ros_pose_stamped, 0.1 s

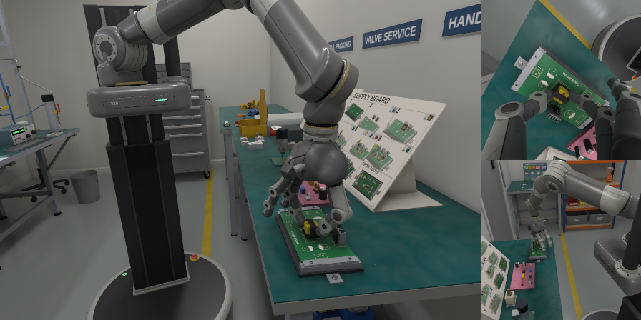R 581 340 859, -5 -2 -100, -92 -38 5, 26, tips 0 -26 175, 30 94 177, 0 24 177, -30 95 176. Base. Camera 1007 62 1159, -91 28 -31, 31 95 -4
pose: {position: {x: 0.5813, y: 0.3402, z: 0.8586}, orientation: {x: 0.831, y: -0.555, z: -0.015, w: 0.023}}
gripper: {position: 0.0262}
thumb: {thumb_x: 0.0000, thumb_y: -0.0259, thumb_z: 0.1753}
index: {index_x: 0.0303, index_y: 0.0941, index_z: 0.1765}
middle: {middle_x: 0.0000, middle_y: 0.0236, middle_z: 0.1774}
ring: {ring_x: -0.0303, ring_y: 0.0950, ring_z: 0.1760}
base: {forward: 0.0000, left: 0.0000, turn_left: 0.000}

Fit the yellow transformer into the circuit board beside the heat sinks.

pose: {position: {x: 0.5814, y: 0.3404, z: 0.8534}, orientation: {x: 0.831, y: -0.555, z: -0.015, w: 0.022}}
gripper: {position: 0.0115}
thumb: {thumb_x: 0.0000, thumb_y: -0.0133, thumb_z: 0.1714}
index: {index_x: 0.0303, index_y: 0.0940, index_z: 0.1766}
middle: {middle_x: 0.0000, middle_y: 0.0042, middle_z: 0.1701}
ring: {ring_x: -0.0303, ring_y: 0.0954, ring_z: 0.1759}
base: {forward: 0.0001, left: 0.0000, turn_left: 0.000}
